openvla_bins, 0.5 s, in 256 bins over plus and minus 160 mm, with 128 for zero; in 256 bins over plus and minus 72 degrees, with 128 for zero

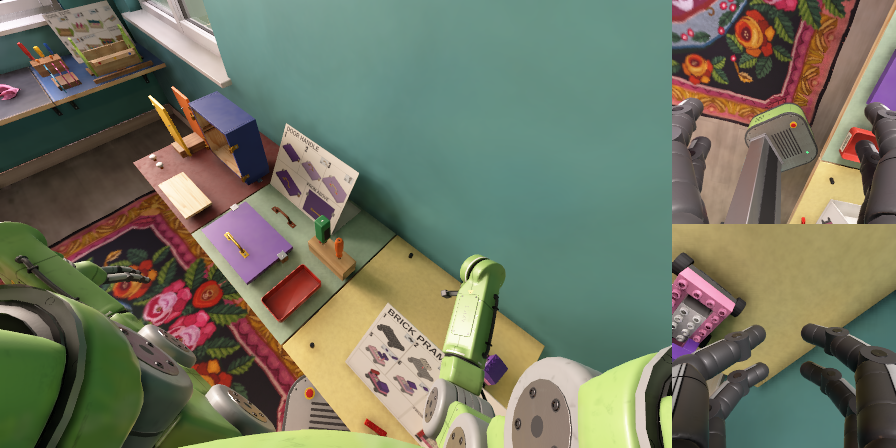R 423 258 826, 30 55 78, 6 -82 56, 28, tips 18 -22 147, 18 22 146, -18 22 147, -18 -22 146. L -531 185 634, 0 57 82, 51 -71 49, 126, tips 18 74 147, 18 -74 147, -18 -74 147, -18 74 147. Base. Camera 955, 0 -57 -82

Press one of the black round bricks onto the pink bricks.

127 127 128 128 128 128 57 128 128 128 128 128 128 128 128 128 128 128 128 126 128 129 128 128 128 255 128 128 128 128 128 128 128 128 128 128 128 128 171 180 127
